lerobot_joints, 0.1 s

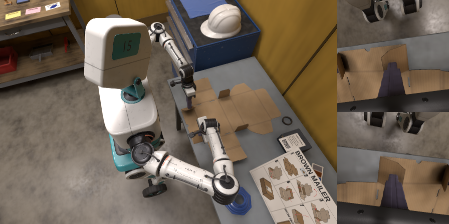R joints 99 44 -115 124 88 -56 78, 359 -103 842, 1 26 -96, 2 96 26, 0. L joints 87 45 -101 122 84 -65 77, 362 91 843, 0 -27 -96, 2 96 -27, 0. Torso joints 338. Base. Camera 107 -506 1928, 10 48 -87, 96 -29 -6
{"right_j1.pos": 98.6, "right_j2.pos": 44.3, "right_j3.pos": -114.7, "right_j4.pos": 123.5, "right_j5.pos": 88.0, "right_j6.pos": -56.1, "right_j7.pos": 78.2, "right_grip.pos": 0, "left_j1.pos": 87.0, "left_j2.pos": 44.5, "left_j3.pos": -100.9, "left_j4.pos": 122.1, "left_j5.pos": 84.4, "left_j6.pos": -65.1, "left_j7.pos": 76.6, "left_grip.pos": 0, "t1.pos": 338.2, "forward.pos": 0.0, "left.pos": 0.0, "turn_left.pos": 0.0}

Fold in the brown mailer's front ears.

{"right_j1.pos": 98.7, "right_j2.pos": 44.3, "right_j3.pos": -114.6, "right_j4.pos": 123.4, "right_j5.pos": 88.4, "right_j6.pos": -56.3, "right_j7.pos": 78.0, "right_grip.pos": 0, "left_j1.pos": 87.1, "left_j2.pos": 44.1, "left_j3.pos": -100.9, "left_j4.pos": 121.9, "left_j5.pos": 84.7, "left_j6.pos": -65.6, "left_j7.pos": 76.8, "left_grip.pos": 0, "t1.pos": 338.5, "forward.pos": 0.0, "left.pos": 0.0, "turn_left.pos": 0.0}
